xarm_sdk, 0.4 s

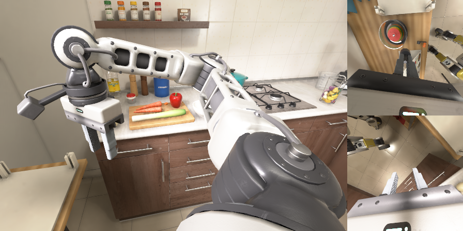R 349 -250 1137, 0 0 -100, 100 0 0, 41. L 519 163 1130, 0 0 -100, -92 -38 0, 9. Base. Head -62 29. Camera 83 -80 1375, 41 -77 -49, -88 -47 0
right.set_servo_cartesian([349.3, -250.1, 1136.7, 180.0, -0.2, 90.0])
right.set_gripper_position(316)
left.set_servo_cartesian([519.2, 162.5, 1129.7, 180.0, -0.1, -67.4])
left.set_gripper_position(69)
base.move(0.0, 0.0, 0.0)
head.move(-62.1, 29.2)

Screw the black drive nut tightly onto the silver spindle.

right.set_servo_cartesian([349.2, -250.1, 1136.8, 180.0, -0.2, 90.0])
left.set_servo_cartesian([519.0, 162.5, 1129.8, 180.0, -0.1, -67.4])
left.set_gripper_position(0)
base.move(3.1, 0.0, -0.6)
